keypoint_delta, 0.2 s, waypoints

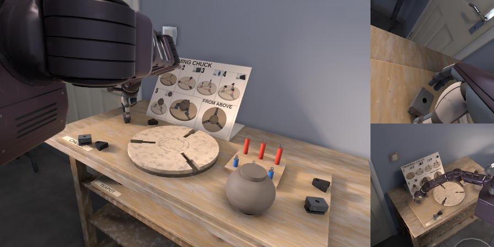R -228 344 881, 0 100 0, -35 0 94, 56, tips 13 4 105, 20 72 105, 5 73 105, -9 34 56, -18 33 50. Base. Camera 1239, 2 40 92, 100 -5 0

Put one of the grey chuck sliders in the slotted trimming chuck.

R500515499496500507502499494t500502500i500496500m500495500r500499500l501501500 B500500500
